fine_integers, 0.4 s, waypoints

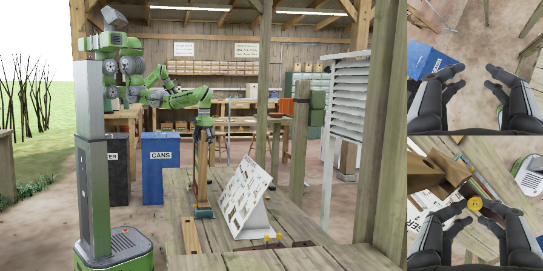R 227 -689 1029, 0 0 -100, -32 95 1, 23, tips 18 -19 146, 18 19 147, -18 12 144, -18 -13 144. L 671 265 1208, 56 12 -82, -14 -96 -23, 37, tips 18 27 147, 18 -26 146, -18 -26 146, -18 26 146. Base. Camera -765 -1966 1364, 60 78 -18, 79 -61 1
22654,-68905,102899,5030,-30979,-77,2250,1837,-1928,14627,1842,1923,14659,-1842,1208,14407,-1842,-1267,14379,67052,26501,120836,-28150,3022,-8509,3692,1840,2665,14697,1842,-2627,14633,-1842,-2624,14626,-1842,2617,14647,0,0,0

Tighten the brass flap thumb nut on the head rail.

21971,-67992,102926,14175,-27974,-100,2688,1840,-2091,14632,1842,2077,14660,-1842,1585,14414,-1842,-1644,14387,67039,26494,120852,-28154,3021,-8510,3669,1840,2603,14670,1842,-2557,14654,-1842,-2571,14584,-1842,2637,14629,4,-29,0
